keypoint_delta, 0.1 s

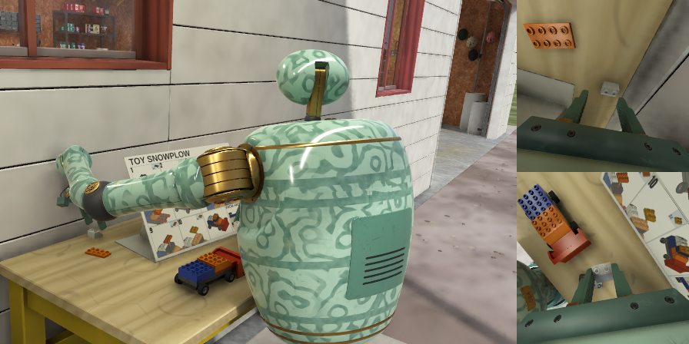R -12 487 1306, -29 94 -15, -48 -1 88, 31. L -442 541 1367, 18 94 28, -83 0 56, 52. Base. Camera 590, 2 25 97, 100 -8 0

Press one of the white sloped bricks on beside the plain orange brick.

R471496447503501506507501478 L499500500 B500500500
